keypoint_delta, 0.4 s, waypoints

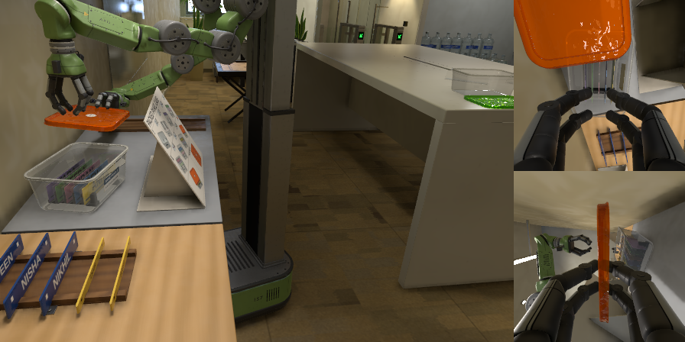R -551 384 1378, 7 -10 -99, -10 99 -10, 0, tips 19 -5 146, 18 8 146, -18 7 145, -18 -5 146. L -501 295 1042, 0 100 0, 100 0 -9, 20, tips 19 18 146, 18 -18 146, -18 -18 147, -18 18 147. Base. Camera 1410, 1 41 91, 100 -3 0

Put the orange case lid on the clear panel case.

R571521345464495500467495500t500534475i500456466m500457465r500543461 L500500500t500500500i500500500m500500500r500500500 B500500500
